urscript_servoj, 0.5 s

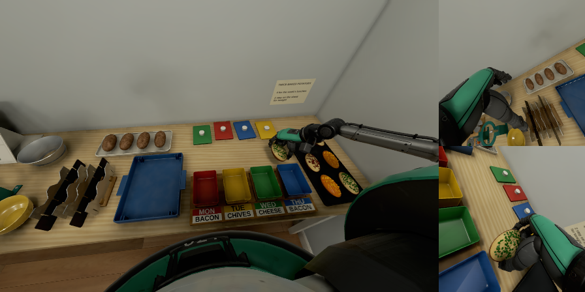R joints -4 83 -22 110 81 -32 -11, 404 -350 106, -1 -1 -100, 86 51 -1, 49, tips 15 2 125, 15 88 125, 6 45 63, -10 43 56, -22 42 51. L joints 64 73 -23 103 76 -98 20, 445 400 484, -1 0 -100, -100 0 1, 96, tips 15 12 123, 21 -106 124, 4 -106 125, -13 -107 122, -28 -104 102. Torso joints 405. Base. Head -12 50. Camera 79 -16 609, 62 -13 -77, -21 -98 0
servoj([-0.0666, 1.4547, -0.3838, 1.9140, 1.4146, -0.5542, -0.1997]) # right
rq_move(124) # right
set_thumb([0.015, 0.002, 0.125]) # right
set_index([0.015, 0.088, 0.125]) # right
set_middle([0.006, 0.045, 0.063]) # right
set_ring([-0.010, 0.043, 0.056]) # right
set_little([-0.022, 0.042, 0.051]) # right
servoj([1.1119, 1.2722, -0.3988, 1.8027, 1.3312, -1.7144, 0.3423]) # left
rq_move(0) # left
set_thumb([0.015, 0.012, 0.123]) # left
set_index([0.021, -0.106, 0.124]) # left
set_middle([0.004, -0.106, 0.125]) # left
set_ring([-0.013, -0.107, 0.122]) # left
set_little([-0.028, -0.104, 0.102]) # left
set_torso([0.405])
set_base([0.000, 0.000, 0.0000])
set_head([-0.2088, 0.8735])

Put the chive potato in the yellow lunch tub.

servoj([-0.0781, 1.3249, -0.4384, 2.2262, 0.8392, -0.7160, 0.3505]) # right
rq_move(165) # right
set_thumb([0.015, 0.020, 0.125]) # right
set_index([0.016, 0.071, 0.125]) # right
set_middle([0.007, 0.045, 0.063]) # right
set_little([-0.021, 0.041, 0.051]) # right
servoj([1.1105, 1.2736, -0.3980, 1.8031, 1.3323, -1.7129, 0.3423]) # left
set_base([0.000, 0.000, -0.0002])
